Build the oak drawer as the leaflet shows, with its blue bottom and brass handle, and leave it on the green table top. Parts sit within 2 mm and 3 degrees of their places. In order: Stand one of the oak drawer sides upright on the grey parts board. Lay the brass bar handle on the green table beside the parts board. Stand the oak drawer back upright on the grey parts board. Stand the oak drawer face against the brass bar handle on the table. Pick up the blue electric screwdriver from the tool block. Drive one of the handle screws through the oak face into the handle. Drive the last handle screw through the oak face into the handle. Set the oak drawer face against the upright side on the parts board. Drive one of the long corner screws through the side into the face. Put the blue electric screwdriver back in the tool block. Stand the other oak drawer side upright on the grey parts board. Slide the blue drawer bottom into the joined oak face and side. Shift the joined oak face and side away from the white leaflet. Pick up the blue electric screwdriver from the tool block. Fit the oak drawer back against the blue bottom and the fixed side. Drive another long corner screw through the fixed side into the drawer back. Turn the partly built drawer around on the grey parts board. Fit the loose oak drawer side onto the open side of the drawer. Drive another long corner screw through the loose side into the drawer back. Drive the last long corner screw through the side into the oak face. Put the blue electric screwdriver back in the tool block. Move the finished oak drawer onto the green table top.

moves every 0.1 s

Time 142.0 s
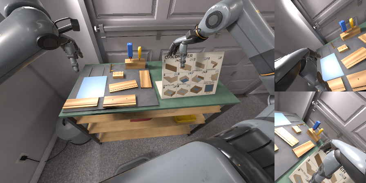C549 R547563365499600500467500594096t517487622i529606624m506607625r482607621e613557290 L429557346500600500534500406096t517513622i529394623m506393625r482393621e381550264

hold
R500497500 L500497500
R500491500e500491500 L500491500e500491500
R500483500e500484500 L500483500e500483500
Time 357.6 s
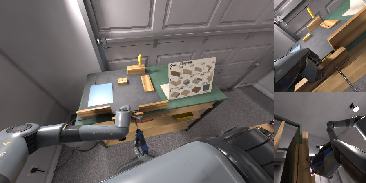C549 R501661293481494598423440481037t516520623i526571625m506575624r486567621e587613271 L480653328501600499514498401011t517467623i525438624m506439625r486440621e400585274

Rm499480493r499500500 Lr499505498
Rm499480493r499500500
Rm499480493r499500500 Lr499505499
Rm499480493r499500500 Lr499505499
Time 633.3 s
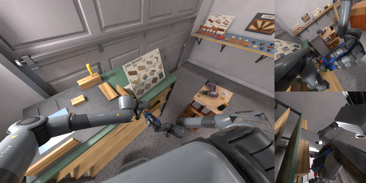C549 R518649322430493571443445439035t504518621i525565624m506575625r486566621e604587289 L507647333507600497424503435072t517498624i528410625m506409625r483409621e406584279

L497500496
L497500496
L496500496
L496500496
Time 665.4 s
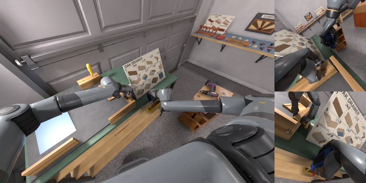C549 R524649363502600506459495591036t512519622i526569625m506575625r486564620e607571296 L480641361507600497424503436011t517467623i525439624m506440624r486441621e402570283

R506496489501500499500
R506495485502500497500
R502497479506500494500
R495500475510499491500
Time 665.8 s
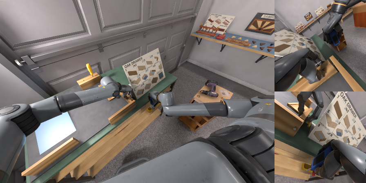C549 R526648356508599513458492590036t512519622i526569625m506575625r486564620e609569293 L479641361507600497424503436011t517467623i525439624m506440624r486441621e402570283

R489503471514498488500
R486505469517496487500
R486506468519494488500e492530492
R489505468519492490500
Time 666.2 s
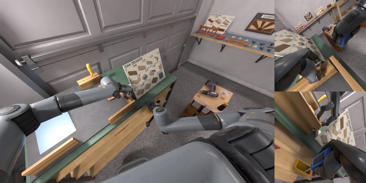C549 R522650344523590538450477583036t512519622i526569625m506575625r486564620e607581289 L480641361507600497424503436011t517467623i525439624m506440624r486441621e402570283

R493505469519489492500
R496506470519488494500
R499505470519486496500
R502504472519485498500
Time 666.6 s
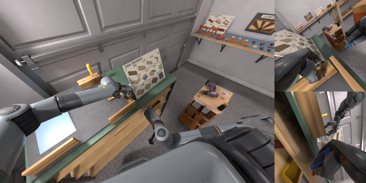C549 R520652332520573566434460564036t512519622i526569625m506575625r486564620e607587283 L480641361507600497424503436011t517467623i525439624m506440624r486441621e402570283

R505504474519483499500
R506504475519482500500 Lt507458477m500517491
R508504476519481502500
R508503478519480503500e501493506
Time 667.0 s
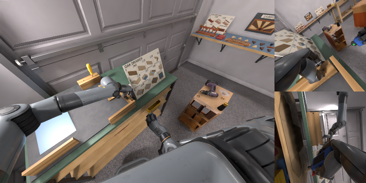C549 R522653324502553585423447535036t512519622i526569625m506575625r486564620e610584280 L479641361507600497424503436011t517467623i525439624m506440624r486441621e402570283

R509502481520479504500
R509501484521477504500
R509500487521476505500
R507499490521475505500
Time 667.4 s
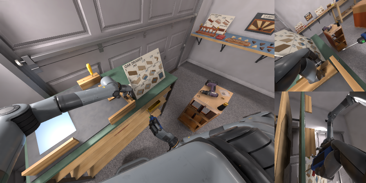C549 R525653316470524592422438491036t512519622i526569625m506574625r486564620e609583284 L479641361507600497424503436011t517467623i525439624m506440624r486441621e402570283

R503497495520475505500
R499495500519475504500
R495494505516478503500
R492494509512483502500
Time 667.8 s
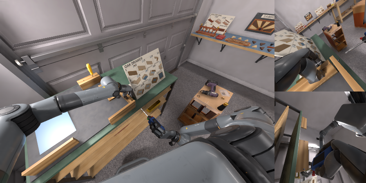C549 R523650314435496576439442445036t512519622i526569625m506574625r486564620e605584290 L479641361507600497424503436011t517467623i525439624m506440624r486441621e402570283

R490495511507490501500
R490496511503496500500
R492498508
R495499506500500500500
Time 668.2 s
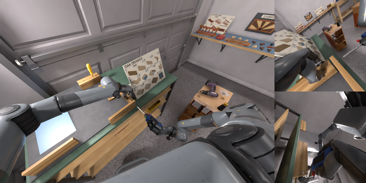C549 R520649317431492572443445439036t512519622i526569625m506574625r486564620e602585294 L480641361507600497424503436011t517467623i525439624m506440624r486441621e402570283

hold
R499499501500500500500
hold
hold
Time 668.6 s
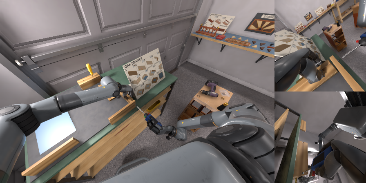C549 R519649318431492571444445439036t512519622i526569625m506574625r486564620e602585295 L480641361507600497424503436011t517467623i525439624m506440624r486441621e402570283

hold
hold
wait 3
R499500502 L499501499
R498501504 L499503499
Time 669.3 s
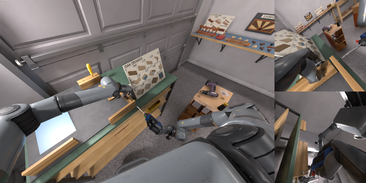C549 R519649319431492572443445439036t512519622i526569625m506574625r486564620e602585295 L479641361507600497424503436011t517467623i525439624m506440624r486441621e402570283

R497501504
R497500504 L499504499
R497500504
R497500503
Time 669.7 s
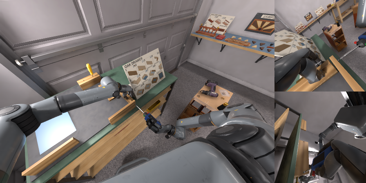C549 R518650320431492571444445439036t512519622i526569625m506574625r486564620e601586295 L479641362507600497424503436011t517467623i525439624m506440624r486441621e402570283

R498500502
R498499502
R498499502
hold
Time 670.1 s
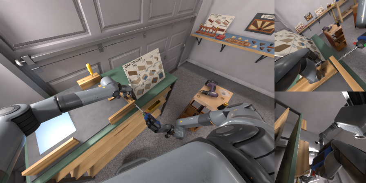C549 R517650321431492571444445439036t512519622i526569625m506574625r486564620e601586296 L479641362507600497424503436011t517467623i525439624m506440624r486441621e402570283

hold
hold
R499500501
R498500502
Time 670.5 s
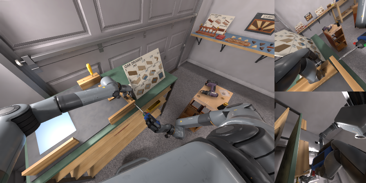C549 R517650321431492572444445439036t512519622i526569625m506575625r486564620e601586296 L479641362507600497424503436011t517467623i525439624m506440624r486441621e402570283

R497499503
hold
hold
hold
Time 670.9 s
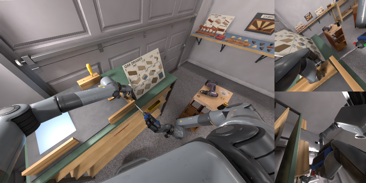C549 R517650321431492571444445439036t512519622i526569625m506574625r486564620e600586296 L479641362507600497424503436011t517467623i525439624m506440624r486441621e402570283

R497499503
hold
L499504499
hold
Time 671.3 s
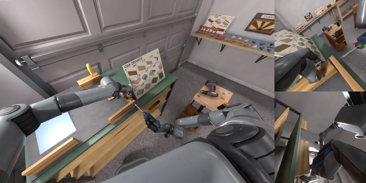C549 R517650322431492572444445439036t512519622i526569625m506574625r486564620e600586296 L479641362507600497424503436011t517467623i525439624m506440624r486441621e402570283

hold
R498500502
R497500503
R497499504
